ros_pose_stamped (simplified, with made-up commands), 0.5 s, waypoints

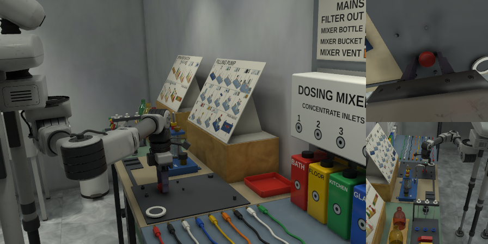R 565 -82 24, 0 0 -100, 0 -100 0, 51. Base. Camera 315 -1135 485, 29 93 -23, 95 -31 -5
pose: {position: {x: 0.5649, y: -0.0817, z: 0.0239}, orientation: {x: 1.000, y: -0.002, z: 0.000, w: 0.001}}
gripper: {position: 0.0505}
base: {forward: 0.0000, left: 0.0000, turn_left: 0.000}

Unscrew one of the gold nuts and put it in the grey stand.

pose: {position: {x: 0.5737, y: -0.0629, z: 0.0832}, orientation: {x: 0.946, y: -0.323, z: -0.002, w: 0.005}}
gripper: {position: 0.0405}
